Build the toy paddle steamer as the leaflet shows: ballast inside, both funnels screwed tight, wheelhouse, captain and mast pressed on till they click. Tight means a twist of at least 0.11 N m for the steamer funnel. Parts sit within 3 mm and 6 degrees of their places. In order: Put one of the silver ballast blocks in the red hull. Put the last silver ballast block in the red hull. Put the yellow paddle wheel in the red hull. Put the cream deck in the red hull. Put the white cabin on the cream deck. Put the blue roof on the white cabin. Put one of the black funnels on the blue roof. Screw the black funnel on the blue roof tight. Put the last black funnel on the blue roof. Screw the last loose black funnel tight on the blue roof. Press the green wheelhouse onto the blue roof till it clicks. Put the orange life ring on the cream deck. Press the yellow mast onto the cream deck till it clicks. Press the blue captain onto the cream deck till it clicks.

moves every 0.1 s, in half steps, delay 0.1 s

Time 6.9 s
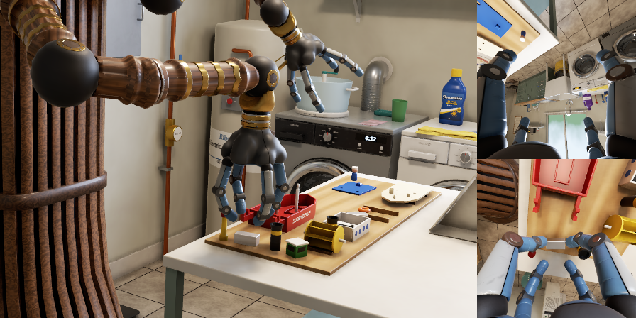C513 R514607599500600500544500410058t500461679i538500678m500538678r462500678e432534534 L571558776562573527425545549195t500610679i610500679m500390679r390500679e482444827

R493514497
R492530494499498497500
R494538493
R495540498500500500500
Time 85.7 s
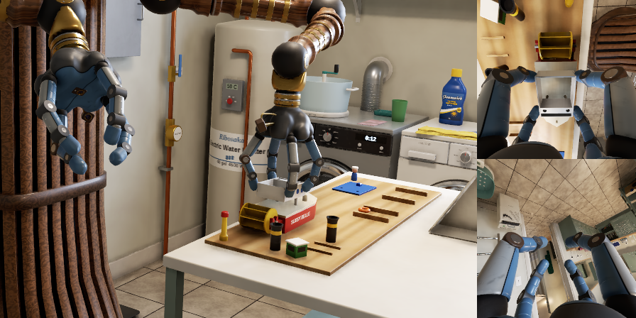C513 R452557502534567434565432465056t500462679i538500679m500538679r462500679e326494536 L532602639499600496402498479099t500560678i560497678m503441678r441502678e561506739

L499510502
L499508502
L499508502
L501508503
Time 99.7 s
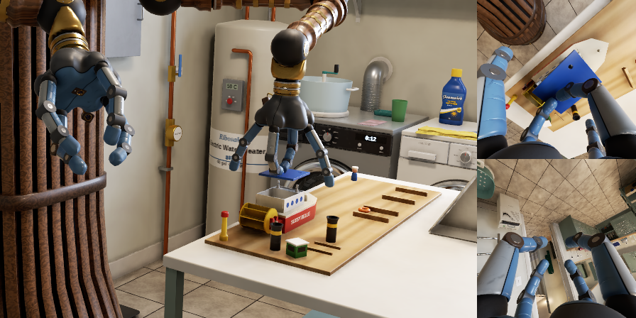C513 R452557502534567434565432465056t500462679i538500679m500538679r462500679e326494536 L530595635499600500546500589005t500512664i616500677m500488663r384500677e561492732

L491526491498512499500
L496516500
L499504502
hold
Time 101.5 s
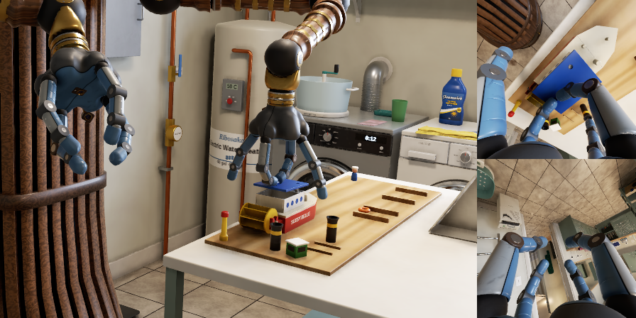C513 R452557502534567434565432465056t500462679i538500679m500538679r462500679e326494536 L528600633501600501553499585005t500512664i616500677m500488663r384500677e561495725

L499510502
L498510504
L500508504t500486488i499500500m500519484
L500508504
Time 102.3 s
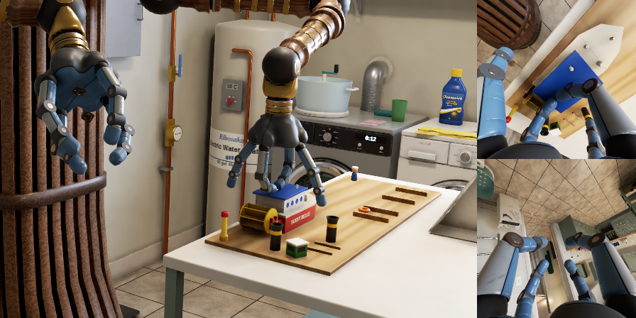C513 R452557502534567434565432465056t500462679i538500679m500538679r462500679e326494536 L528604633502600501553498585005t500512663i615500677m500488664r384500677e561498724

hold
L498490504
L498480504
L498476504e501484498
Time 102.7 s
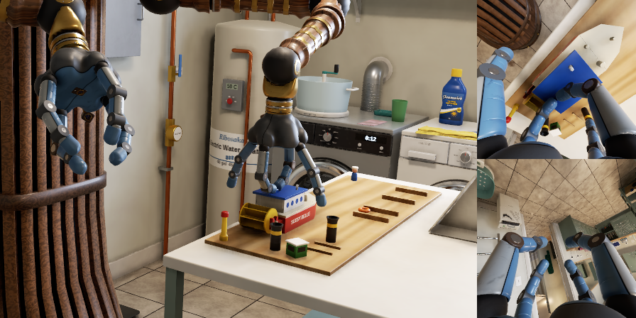C513 R452557502534567434565432465056t500462679i538500679m500538679r462500679e326494536 L528604633502600501553498585005t500512664i615500677m500488664r384500677e561498724

L498478504e500484500
L499486502e500494496
Le499502497
hold
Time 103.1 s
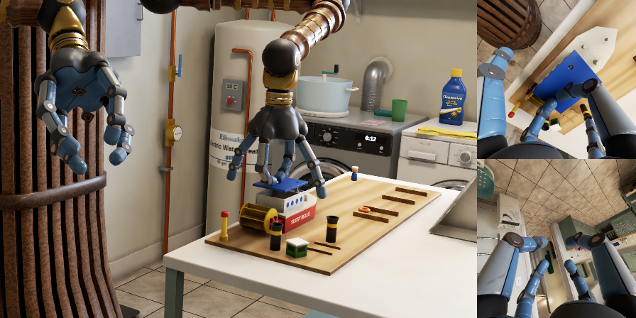C513 R452557502534567434565432465056t500462679i538500679m500538679r462500679e326494536 L528600633502600501553498585005t500512664i615500677m500488664r384500677e561495725

hold
hold
hold
hold
L499496502
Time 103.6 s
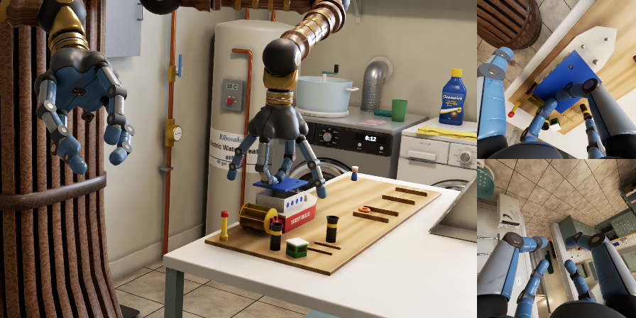C513 R452557502534567434565432465056t500462679i538500679m500538679r462500679e326494536 L528600633502600501553498585005t500512664i615500677m500488664r384500677e561495725

hold
hold
L501498503
hold
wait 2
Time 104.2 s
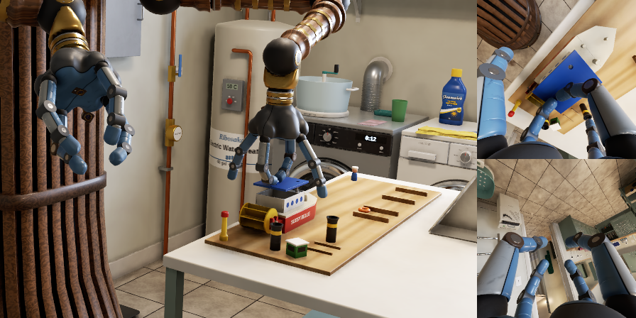C513 R452557502534567434565432465056t500462679i538500679m500538679r462500679e326494536 L528599633502600501553498585005t500512664i615500677m500488664r384500677e561495725

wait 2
L498500504
L498502504
L498506504
L498510504
L499510502
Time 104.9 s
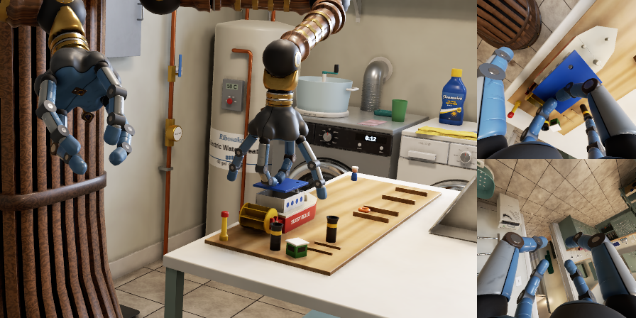C513 R452557502534567434565432465056t500462679i538500679m500538679r462500679e326494536 L528600633502600501553498585005t500512664i615500677m500488664r384500677e561496725

L499510502
L498510504
L498510504
L499508502
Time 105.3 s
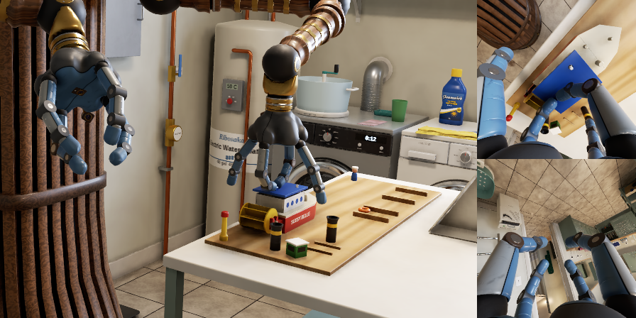C513 R452557502534567434565432465056t500462679i538500679m500538679r462500679e326494536 L528603633502600501553498585005t500512664i615500677m500488664r384500677e561497724

L499506502
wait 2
Lt500490491m500515488
Lt500496497m500505496
Lt500501500m500499500
Lt500502500
Lt500503500m500498500
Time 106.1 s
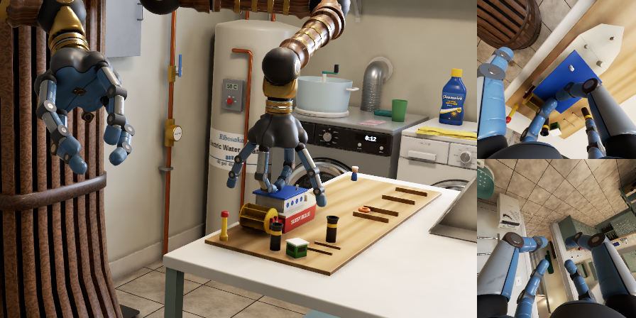C513 R452557502534567434565432465056t500462679i538500679m500538679r462500679e326494536 L528604633502600501553498585005t500513664i615500677m500487663r384500677e561499724

Lt500503500m500497500
Lt500505500i506500497m500494500r495500497
Lt500506500i518500491m500493500r483500491
Li520500489r483500490
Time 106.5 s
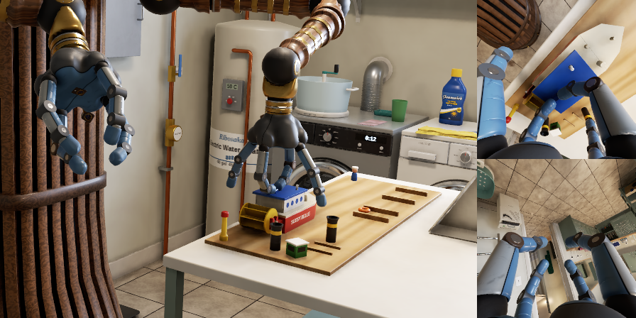C513 R452557502534567434565432465056t500462679i538500679m500538679r462500679e326494536 L528604633502600501553498585012t500516664i616500677m500485663r383500677e561499724

Li519500488m500497500r484500490
Lt500501499i514500490r486500489
Lt500500499i510500492r488500491
Li506500494r491500493
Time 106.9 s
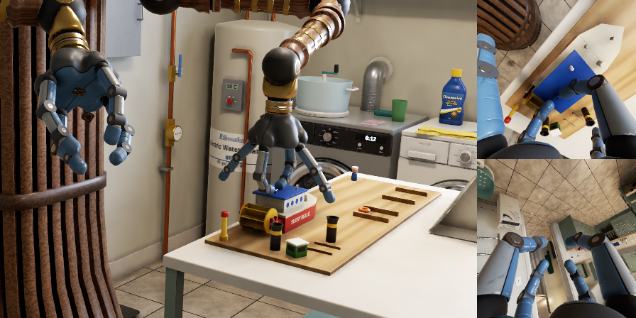C513 R452557502534567434565432465056t500462679i538500679m500538679r462500679e326494536 L528604633502600501553498585022t500521663i641500662m500479663r361500663e561499724

Li504500497
L498496504
Le500492496
L501494503
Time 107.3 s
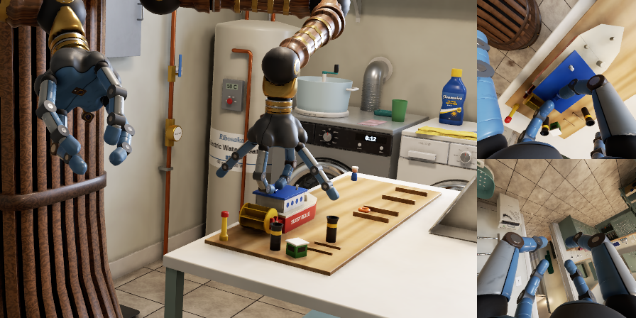C513 R452557502534567434565432465056t500462679i538500679m500538679r462500679e326494536 L528604633502600501553498585022t500521663i646500657m500479663r354500658e561498724

L499480502
L498466504
L498458504
L501458503
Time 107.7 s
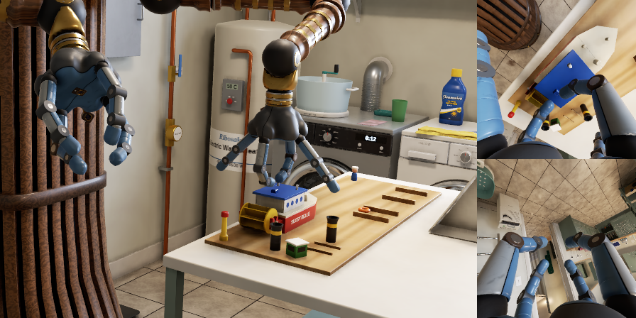C513 R452557502534567434565432465056t500462679i538500679m500538679r462500679e326494536 L528599633502600501553498585022t500521663i646500658m500479663r354500658e561495725

L501472503
hold
hold
hold
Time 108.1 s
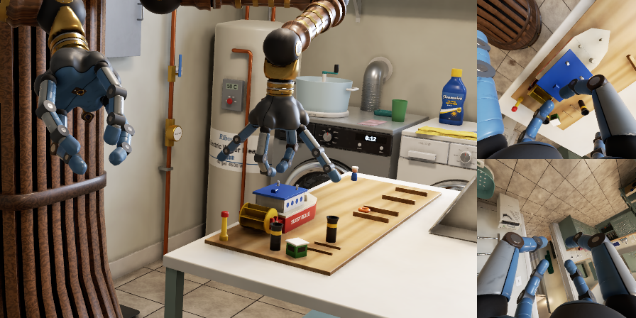C513 R452557502534567434565432465056t500462679i538500679m500538679r462500679e326494536 L528594633502600501553498585022t500521663i646500658m500479663r354500658e561492726

hold
Lt500504503m500496502
Lt500523514m500477513
Lt500551520m500445520
Lt500570514m500424514
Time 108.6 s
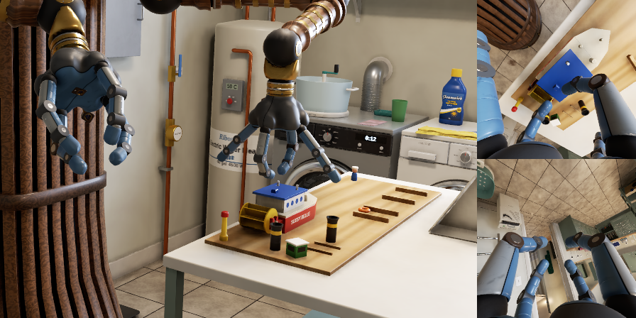C513 R452557502534567434565432465056t500462679i538500679m500538679r462500679e326494536 L528594633502600501553498585047t500534672i646500658m500467671r354500658e561492725

Lt500560503m500438503
Lt500541496m500459495
Lt500519496
hold
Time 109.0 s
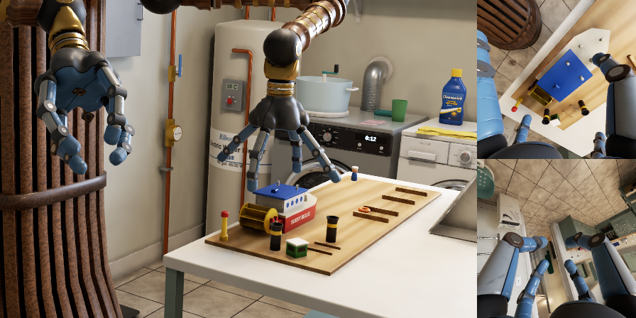C513 R452557502534567434565432465056t500462679i538500679m500538679r462500679e326494536 L528594633502600501553498585191t500606680i646500658m500395680r354500658e561492725

hold
hold
hold
L508488497500494500500t500491500m500506500
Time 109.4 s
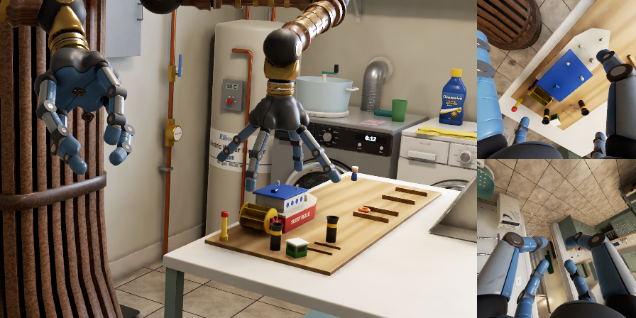C513 R452557502534567434565432465056t500462679i538500679m500538679r462500679e326494536 L528594633502600501553498585195t500610679i646500658m500391679r354500658e561492725

L519478487500486500500t500487500m500511500e499488488
L537482475498474499500t500488500m500512500e497492481
L556496464498462499500t500492500m500511500e498506479
L570510452497452501500t500495500m500511500e498524471
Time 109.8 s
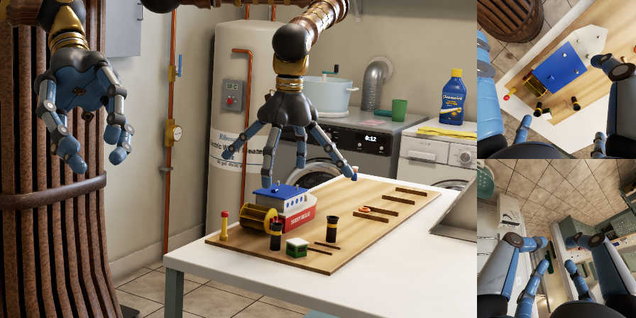C513 R452557502534567434565432465056t500462679i538500679m500538679r462500679e326494536 L534591628502600501540498592175t500597679i646500658m500402679r354500658e561490724

L577518447497446501500t500496500m500511500e497530463
L573526450497448501500t500495500m500511500e496530461
L564530454498456499500t500493500m500511500
L553532465498464499500t500492500m500511500
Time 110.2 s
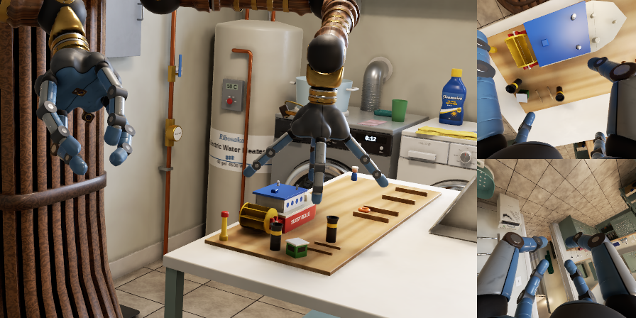C513 R452557502534567434565432465056t500462679i538500679m500538679r462500679e326494536 L551596616499600501502499600155t500590679i646500658m500415679r354500658e560496717

L540532474496472498500t500492500m500512500
L524530485497482497500t500492500m500512500
L512524492499492497500t500492500m500512500
L504514500498496499500t500492500m500512500
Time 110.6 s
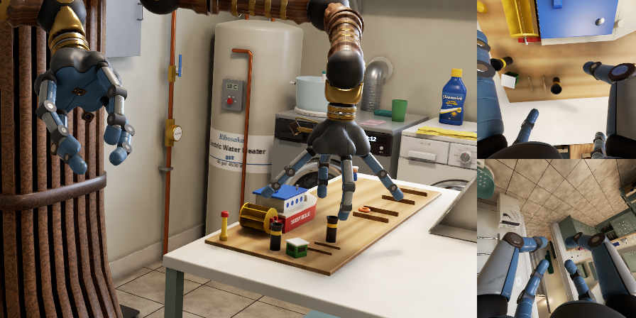C513 R452557502534567434565432465056t500462679i538500679m500538679r462500679e326494536 L558603611500600501483499599131t500580679i646500658m500429679r354500658e559502711

L501504503t500492500m500512500e499500493
Lt500492500m500512500
Lt500490500m500512500
Lt500488500m500513500
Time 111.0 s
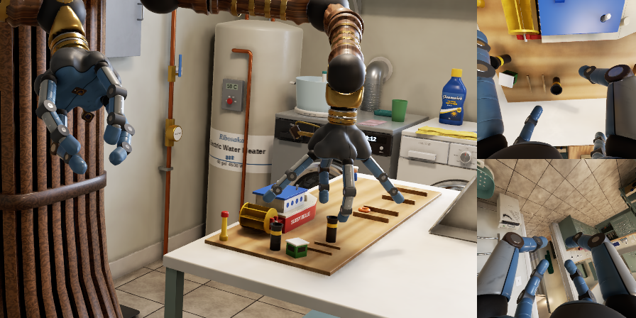C513 R452557502534567434565432465056t500462679i538500679m500538679r462500679e326494536 L559605611500600500482500598107t500570679i646500658m500443679r354500658e559503710

Lt500488500m500513500
Lt500488500m500513500
Lt500487500m500513500
Lt500487500m500513500
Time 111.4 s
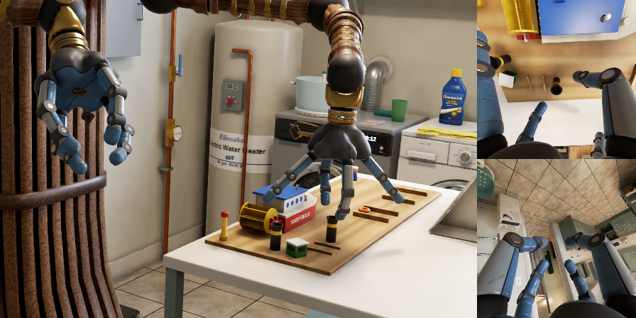C513 R452557502534567434565432465056t500462679i538500679m500538679r462500679e326494536 L559605610500600500482500598081t500557679i646500658m500457679r354500658e559503711

Lt500487500m500512500
Lt500487500m500506500
Lt500487499m500505499
Lt500487499
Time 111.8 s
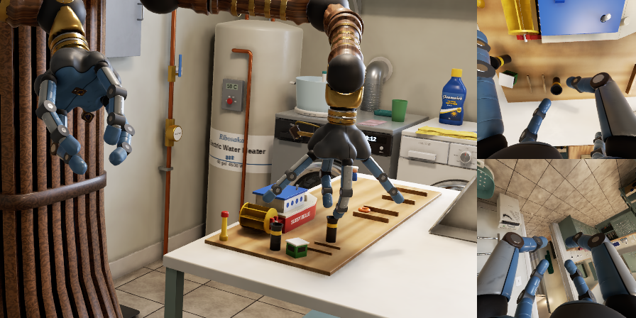C513 R452557502534567434565432465056t500462679i538500679m500538679r462500679e326494536 L559605610500600500482500598048t500538679i646500658m500470679r354500658e559503711

Lt500496498i498500501m500509496r501500501
Lt500499500i500500499m500501500r500500499
L498500504t500499500i501500500m500502499r500500499
L498512504t500491497i497500503m500510495r504500503
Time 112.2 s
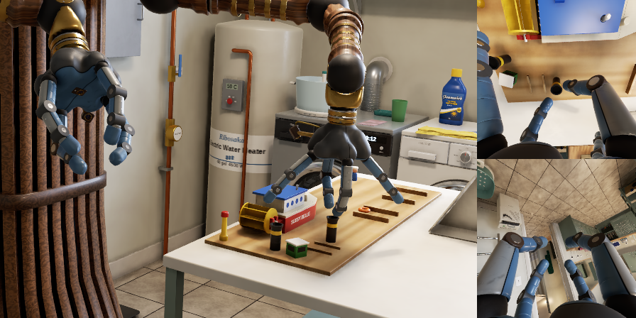C513 R452557502534567434565432465056t500462679i538500679m500538679r462500679e326494536 L559605610500600500482500598035t500531678i644500659m500476677r355500658e559503711

L498522504t500500501i501500500m500498501r499500499
L499526502t500500501m500500501r499500500
L499526502t500496498i496500503m500506497r502500502
L498522504t500499501i500500499m500496502r499500499
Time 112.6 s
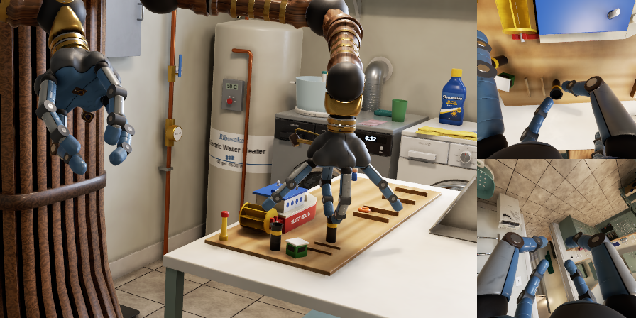C513 R452557502534567434565432465056t500462679i538500679m500538679r462500679e326494536 L559610611500600500482500598032t500528678i646500658m500476677r354500658e558506710

L498516504i501500499
Lt500503502
Lm500496501
L499498502
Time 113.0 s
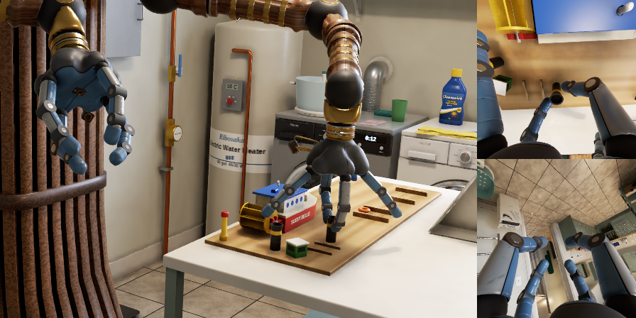C513 R452557502534567434565432465056t500462679i538500679m500538679r462500679e326494536 L559613611500600500482500598033t500527679i646500658m500474679r355500658e558508710

hold
Lt500497500m500503500
L501498503500502500500t500495500m500505500
hold
L498498504t500495500m500505500
Lt500495500m500505500
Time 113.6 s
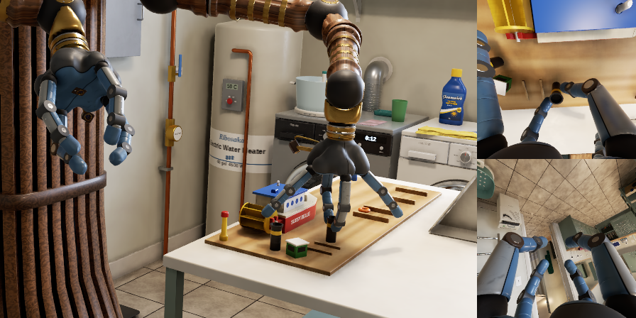C513 R452557502534567434565432465056t500462679i538500679m500538679r462500679e326494536 L559613611500600500483500599029t500524679i646500658m500475679r354500657e558508710

Lm500505500
Lt500495500m500505500
Lt500499500m500502499
Lt500496498i497500502m500507496r502500503
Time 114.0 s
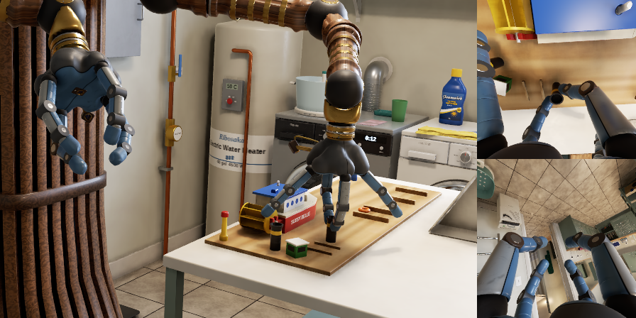C513 R452557502534567434565432465056t500462679i538500679m500538679r462500679e326494536 L559613611500600500483500599019t500519679i646500658m500480680r354500657e558508710

L499500502t500492495i493500506m500513492r506500505
Lt500490494i492500506m500515491r508500506
Li492500506m500514492r508500506
L498494504t500490495i492500506m500514493r508500506
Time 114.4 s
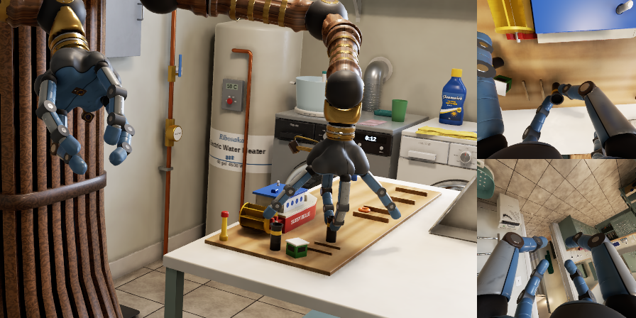C513 R452557502534567434565432465056t500462679i538500679m500538679r462500679e326494536 L559613611500600500483500599017t500518679i642500661m500481678r358500660e558508710

L498480504i492500505r508500505e501488498
L498462504498496499500i492500505r508500505e503478499
L494450513500478500500i492500505r508500505e505470509
L487448525500456500500i492500505r507500504e506470520
